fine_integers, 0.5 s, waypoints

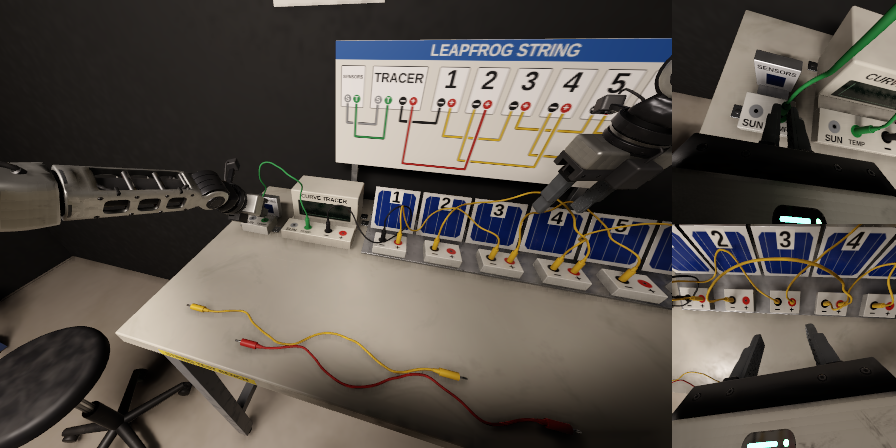R 470 -391 218, 26 0 -97, 0 -100 0, 59. L 675 212 67, 69 -18 -70, -26 -97 0, 11. Base. Head 0 37. Camera 127 0 434, 80 0 -60, 0 -100 0
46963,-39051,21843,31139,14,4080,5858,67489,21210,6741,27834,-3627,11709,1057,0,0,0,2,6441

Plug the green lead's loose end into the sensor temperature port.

46959,-39047,21846,31138,13,4081,5857,67371,21357,4276,28256,-3687,10779,599,-1,-4,-2,-1,6441
